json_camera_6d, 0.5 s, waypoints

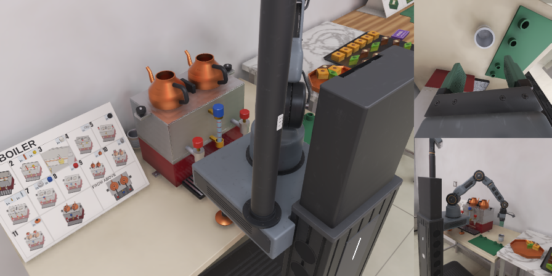R 276 -221 1351, 5 78 63, 93 19 -31, 75. Base. Camera 1604, -5 -77 -63
{"arm": {"position": [0.276, -0.221, 1.351], "rotation": [0.357, -0.599, 0.716, 0.933, 0.187, -0.309], "gripper": 0.075}, "base": [0.000, 0.000, 0.000]}

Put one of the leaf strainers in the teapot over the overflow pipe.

{"arm": {"position": [0.292, -0.139, 1.428], "rotation": [0.386, -0.598, 0.702, 0.921, 0.206, -0.331], "gripper": 0.075}, "base": [0.000, 0.000, 0.000]}
